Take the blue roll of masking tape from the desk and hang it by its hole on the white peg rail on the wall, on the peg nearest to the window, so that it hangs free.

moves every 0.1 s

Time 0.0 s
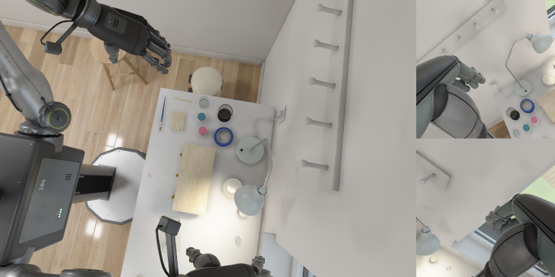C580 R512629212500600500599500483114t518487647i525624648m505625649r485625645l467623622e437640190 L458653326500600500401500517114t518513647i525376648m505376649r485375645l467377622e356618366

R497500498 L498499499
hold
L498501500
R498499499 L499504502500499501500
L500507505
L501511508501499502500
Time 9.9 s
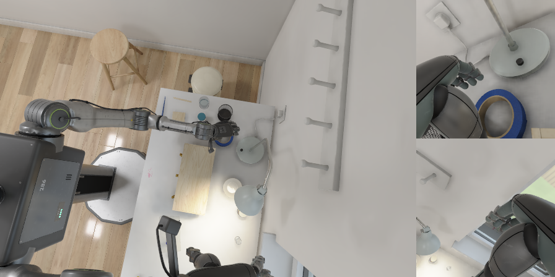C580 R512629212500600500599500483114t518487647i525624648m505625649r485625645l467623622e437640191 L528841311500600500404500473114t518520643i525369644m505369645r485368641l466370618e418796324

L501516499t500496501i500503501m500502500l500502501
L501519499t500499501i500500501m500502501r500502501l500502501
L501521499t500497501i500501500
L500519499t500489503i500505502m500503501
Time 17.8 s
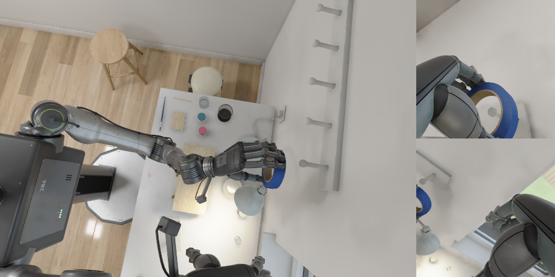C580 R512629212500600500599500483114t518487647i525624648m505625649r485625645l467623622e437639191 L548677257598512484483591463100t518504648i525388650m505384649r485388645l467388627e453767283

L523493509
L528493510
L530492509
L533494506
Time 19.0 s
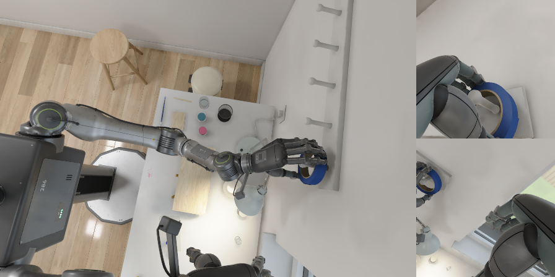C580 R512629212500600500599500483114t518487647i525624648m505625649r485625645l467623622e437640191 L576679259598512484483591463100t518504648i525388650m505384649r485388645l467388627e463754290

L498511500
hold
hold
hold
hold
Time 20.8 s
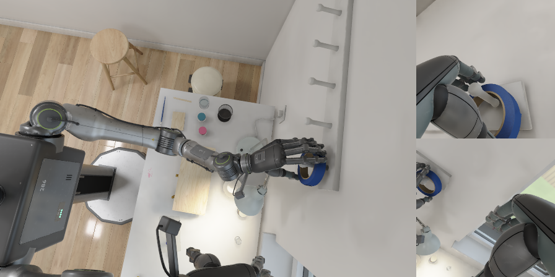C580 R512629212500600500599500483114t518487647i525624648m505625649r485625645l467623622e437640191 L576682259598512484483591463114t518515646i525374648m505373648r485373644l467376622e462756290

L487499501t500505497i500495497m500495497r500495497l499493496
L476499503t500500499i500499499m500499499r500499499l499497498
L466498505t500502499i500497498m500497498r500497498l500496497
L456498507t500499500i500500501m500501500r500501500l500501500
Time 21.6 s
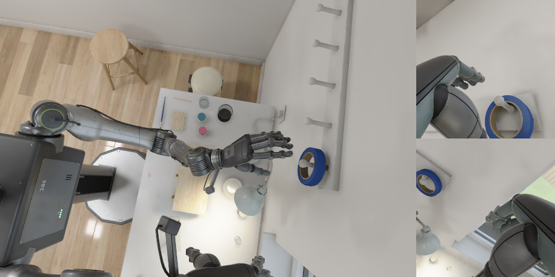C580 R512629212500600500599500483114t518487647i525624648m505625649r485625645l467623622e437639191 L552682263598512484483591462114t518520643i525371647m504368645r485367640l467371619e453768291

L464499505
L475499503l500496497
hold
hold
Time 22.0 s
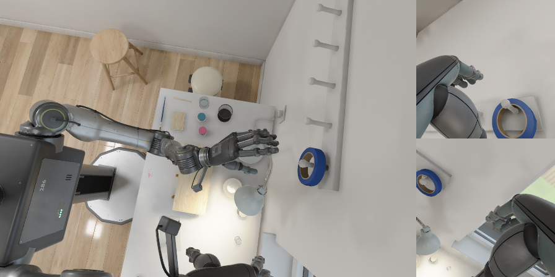C580 R512629212500600500599500483114t518487647i525624648m505625649r485625645l467623622e437639191 L544682264598512484483591463114t518522641i525367645m504366643r485365639l467369617e450772290

Ll499498499
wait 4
L497498499
hold
hold
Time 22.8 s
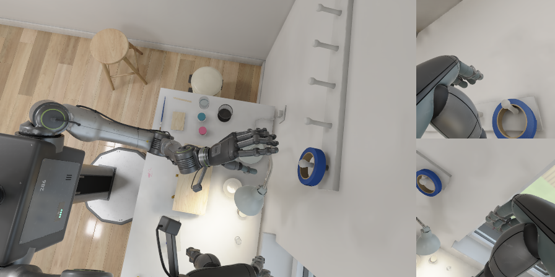C580 R512629212500600500599500483114t518487647i525624648m505625649r485625645l467623622e437639191 L544682264598512484483591463114t518522641i525367645m504366643r485365639l466368616e450773290

hold
hold
hold
hold
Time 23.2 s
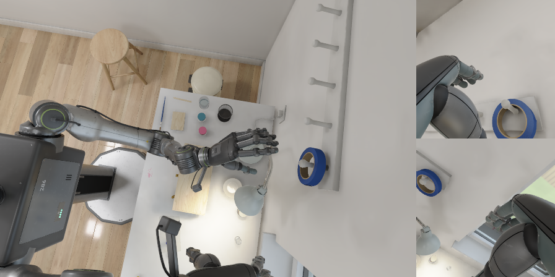C580 R512629212500600500599500483114t518487647i525624648m505625649r485625645l467623622e437639191 L544682264598512484483591463114t518522641i525367645m504366643r485365639l466368616e450773290

hold
hold
hold
hold
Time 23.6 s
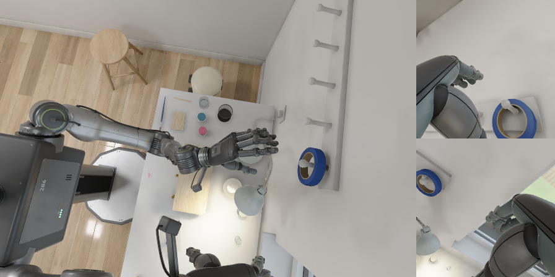C580 R512629212500600500599500483114t518487647i525624648m505625649r485625645l467623622e437639191 L544682264598512484483591463114t518522641i525367645m504366643r485365639l466368616e450773290

done
